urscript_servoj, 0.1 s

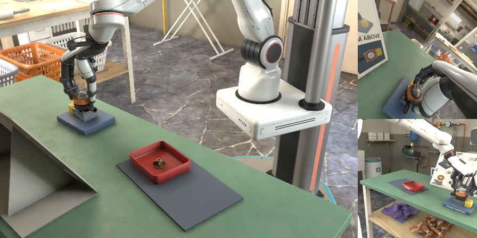R joints -11 22 90 -60 72 69, 700 1 876, 0 0 -100, 49 -87 0, 49, tips 15 32 176, 35 101 178, 10 102 178, -14 60 80, -31 59 72. Torso joints 350. Camera 798 1101 1355, -31 -82 -47, -93 36 -2
servoj([-0.1879, 0.3799, 1.5706, -1.0552, 1.2589, 1.2078])
rq_move(164)
set_thumb([0.015, 0.032, 0.176])
set_index([0.035, 0.101, 0.178])
set_middle([0.010, 0.102, 0.178])
set_ring([-0.014, 0.060, 0.080])
set_little([-0.031, 0.059, 0.072])
set_torso([0.350])

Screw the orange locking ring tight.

servoj([-0.1881, 0.3800, 1.5708, -1.0560, 1.2600, 1.2072])
rq_move(192)
set_thumb([0.026, 0.059, 0.170])
set_index([0.033, 0.089, 0.175])
set_middle([0.008, 0.089, 0.174])
set_ring([-0.014, 0.061, 0.079])
